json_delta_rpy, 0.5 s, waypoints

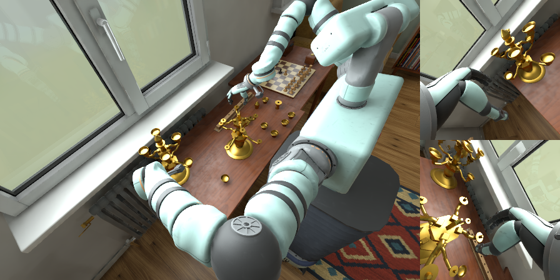R 439 -33 281, 5 -9 -99, 92 40 1, 47, tips 13 10 105, 20 70 105, 6 69 106. L 414 475 314, 0 -1 -100, -100 0 0, 70, tips 12 2 105, 20 -80 105, 5 -80 105. Base. Camera 37 536 909, 46 -41 -79, -76 -64 -11

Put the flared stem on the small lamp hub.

{"right": {"position": {"x": 14.2, "y": -111.0, "z": -34.3}, "rotation": {"roll": 1.5, "pitch": 0.5, "yaw": -41.7}, "grip": 0.72, "thumb": {"thumb_x": 0.0, "thumb_y": -5.3, "thumb_z": -0.1}, "index": {"index_x": 0.0, "index_y": 4.2, "index_z": -0.1}, "middle": {"middle_x": 0.0, "middle_y": 4.7, "middle_z": -0.1}}, "left": {"position": {"x": 0.2, "y": -0.1, "z": 0.0}, "rotation": {"roll": -0.1, "pitch": 0.1, "yaw": -0.4}, "grip": 0.88, "thumb": {"thumb_x": 0.1, "thumb_y": 0.8, "thumb_z": 0.0}, "index": {"index_x": 0.0, "index_y": -0.2, "index_z": 0.0}, "middle": {"middle_x": 0.0, "middle_y": -0.2, "middle_z": 0.0}}, "base": {"forward": 0.2, "left": 0.2, "turn_left": -0.1}}
